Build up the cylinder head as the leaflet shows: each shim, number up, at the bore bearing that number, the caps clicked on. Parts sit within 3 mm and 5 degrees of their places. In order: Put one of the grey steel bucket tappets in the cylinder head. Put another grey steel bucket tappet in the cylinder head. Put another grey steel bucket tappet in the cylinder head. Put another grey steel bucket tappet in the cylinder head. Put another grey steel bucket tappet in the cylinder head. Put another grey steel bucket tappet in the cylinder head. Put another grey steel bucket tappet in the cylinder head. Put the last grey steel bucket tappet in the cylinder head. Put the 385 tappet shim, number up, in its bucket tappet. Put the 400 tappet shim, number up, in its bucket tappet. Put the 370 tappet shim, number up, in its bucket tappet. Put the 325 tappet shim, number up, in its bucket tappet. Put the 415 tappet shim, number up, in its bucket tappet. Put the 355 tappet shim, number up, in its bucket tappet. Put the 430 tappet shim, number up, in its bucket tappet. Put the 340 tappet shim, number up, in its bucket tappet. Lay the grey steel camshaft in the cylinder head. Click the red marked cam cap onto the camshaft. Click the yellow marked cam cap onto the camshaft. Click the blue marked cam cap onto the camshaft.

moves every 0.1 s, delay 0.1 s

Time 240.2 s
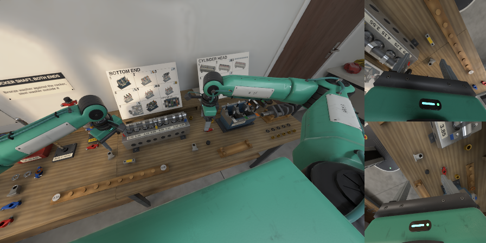C549 R528616345500600500494500600084e620562327 L423626323500600500442500418082e354578262

R500499499500481500500 L502520493500518500500
R500499499500481500500 L501522494500518500500
R500499499500482500500 L501523495500518500500
R500499498500482500500 L501523495500518500500
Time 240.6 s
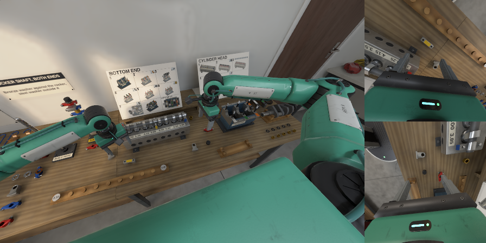C549 R529616345500600499466501594084e620562327 L424635320500600500421500438082e354582259

R500500498500483500500 L501523495500518500500
R500500499501488500500 L500523496500518500500
R500499499501492500500 L500523496500518500500
R500499499500496500500 L501527496501515500500e502506499
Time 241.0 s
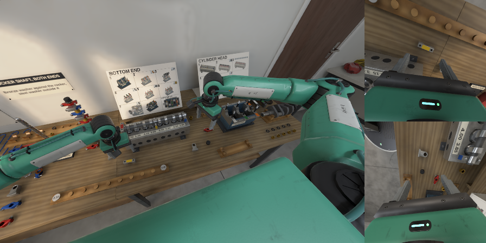C549 R529616345500600500444500583084e620562327 L424646318500600499407500463082e354585258

L501530496500512500500
L500526498500507500500
L500520499
L501511498
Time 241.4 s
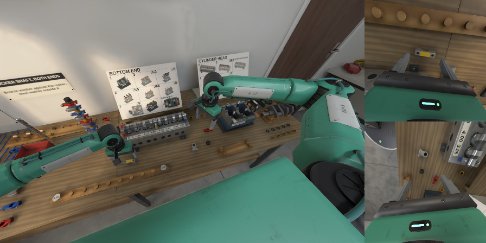C549 R529617345500600500441500581084e620563327 L424659317500600500402500481082e356589258

hold
L500499499
hold
L500500499
L500506498
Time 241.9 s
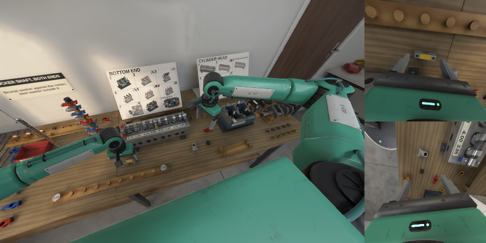C549 R529617345500600500441500581084e620563327 L425662317500600500402500481082e356591257

L500512497
L501514498
L501513499
L500508499
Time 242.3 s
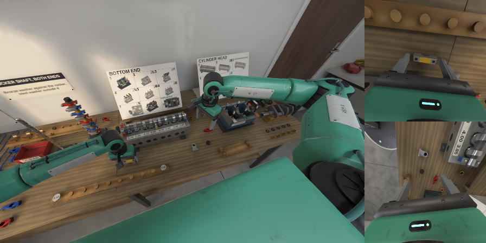C549 R529617345500600500441500581084e620563327 L425666316500600500402500481082e357593257

hold
hold
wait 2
L500499499500500500460
L500499499500500500460
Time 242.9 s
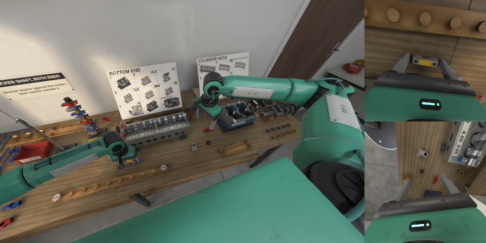C549 R529617345500600500441500581084e620563327 L425668316500600500402500481082e357594257

L500499499500500500460
L500499499500500500490
L500499499500500500490
L500499499500500500490
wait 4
R500499499500497500500 L500491499
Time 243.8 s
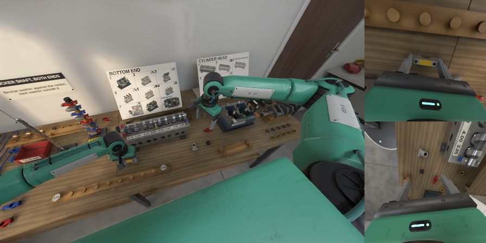C549 R529617345500600500441500581084e620563327 L425668316500600499402500481063e357594257

R500499499500493500500 L500481500
R500499498500489500500 L501467502
R500499498500485500500 L504458504501503500500e497481509
R500499499500483500500 L507463508500509500500
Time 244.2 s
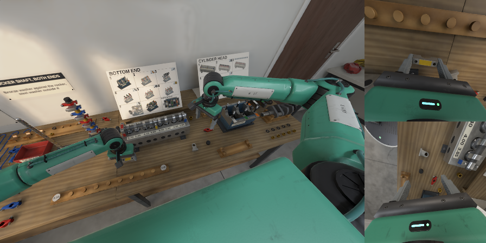C549 R529617345500600499433501575084e620563327 L425660317500600500402500480063e356591257

R500499499500482500500 L509473513500515500500
R500499499500481500500 L512478517500518500500
R500499499500482500500e500496501 L513479518500518500500
R500499499500482501500 L513480518500518500500
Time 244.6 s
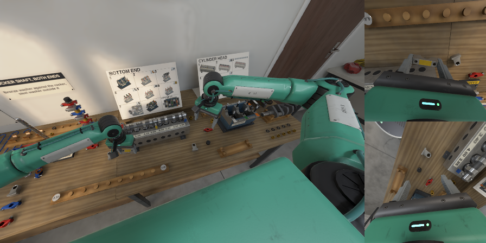C549 R528616345500600499415501553084e620563327 L429647323500600500400500501063e358584264

R500499499501482501500 L513480518500518500500
R500499499501482500500 L513480518500518500500
R500499499500482500500 L513481518500518500500
R500499499500482500500 L513481518500518500500e514487520
